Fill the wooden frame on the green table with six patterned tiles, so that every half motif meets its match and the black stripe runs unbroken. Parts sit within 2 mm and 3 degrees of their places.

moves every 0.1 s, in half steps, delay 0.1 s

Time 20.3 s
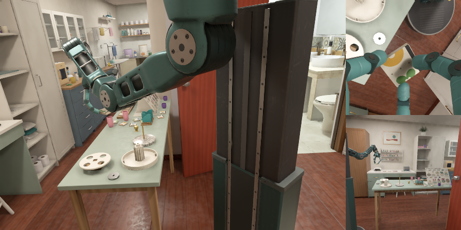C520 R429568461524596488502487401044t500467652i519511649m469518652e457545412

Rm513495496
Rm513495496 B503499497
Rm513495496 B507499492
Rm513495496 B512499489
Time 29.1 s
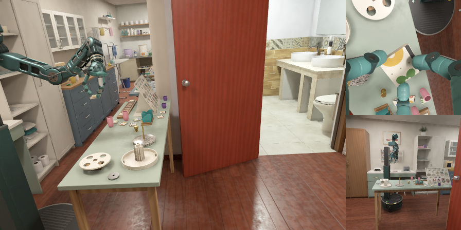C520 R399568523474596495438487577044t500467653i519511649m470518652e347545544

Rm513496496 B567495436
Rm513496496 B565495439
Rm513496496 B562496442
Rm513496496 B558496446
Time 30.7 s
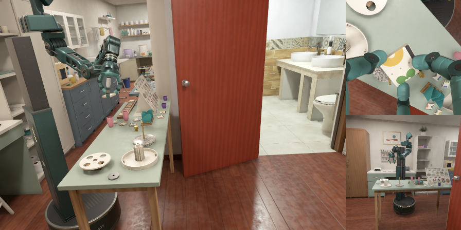C520 R415568524475596509485487598044t500467653i519511649m470518652e381545568

R497500497m513496496
Rm513496496
Rm513496496
Rm513496496
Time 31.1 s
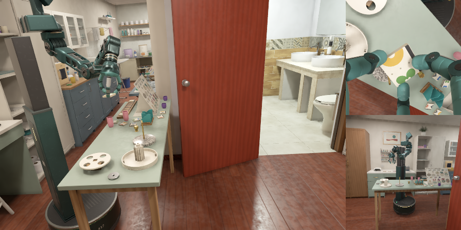C520 R415568523475596509485487598044t500467653i519511649m470518652e381545568

Rm513496496
Rm513496496
Rm513496496
Rm513496496
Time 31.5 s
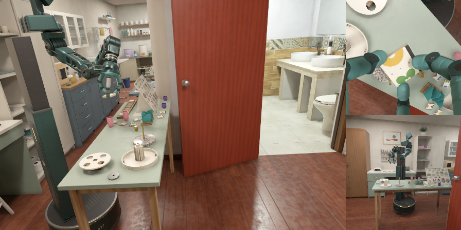C520 R415568523475596509485487598044t500467653i519511649m470518652e381545568

Rm513496496
R501490502m513496496e500492500
R500476500m513496496e500476500
R500460500m513496496e500460500
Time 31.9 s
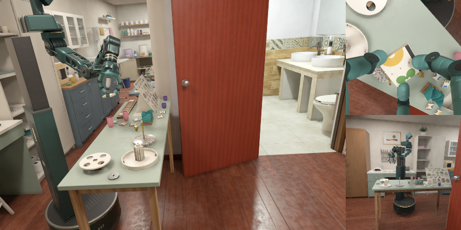C520 R415567523475596509485487598044t500467653i519511649m470518652e381544568

R498450501m513496496e502452499
R498448501m513496496e502452499
R500454500m513496496e502456499
R500464500m513496496e500462500
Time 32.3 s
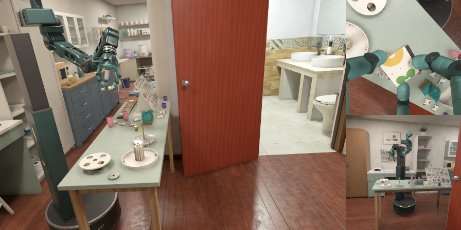C520 R415557523475596509485487598044t500467653i519511649m470518652e381535568

R500480500m513496496e496476502
Rm513496496
Rm513496496
Rm513496496
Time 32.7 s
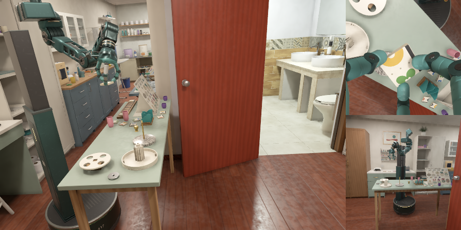C520 R415552523475596509485487598044t500467653i519511649m470518652e381529568

Rm513496496
R501500502m513496496
R501512513500504494500m513496496
R502528530498508486500m513496496
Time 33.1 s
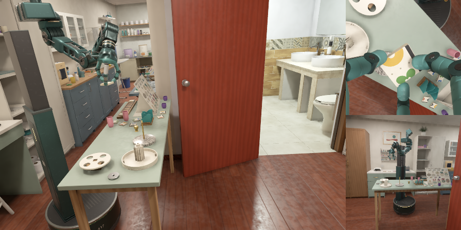C520 R415553523475597509485487598044t500467653i519511649m470518652e381530568

R502548551497514477500m513496496
R501564569498518470500m513496496
R498576583500522463500m513496496
R496582593501526461500m513496496
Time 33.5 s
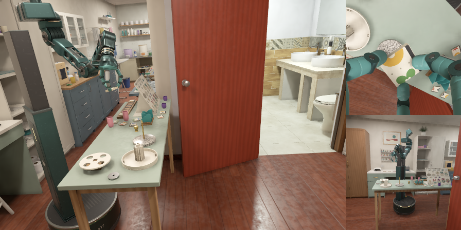C520 R416565535495599509494491599044t500467653i519511649m470518652e376544574

R495582600505530461500m513496496
R492576603510532463500m513496496
R488572605514534466500m513497496
R485568608517536469500m513497496
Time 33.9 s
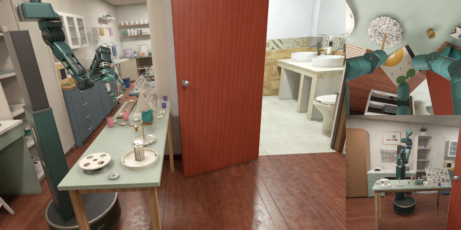C520 R416582557526596511514485598044t500467653i519511649m470518652e360565590

R484564611522538471500m513497497
R483560614526540474500m513497497
R479556615529542477500m513497497
R479552615532542478500m514496496
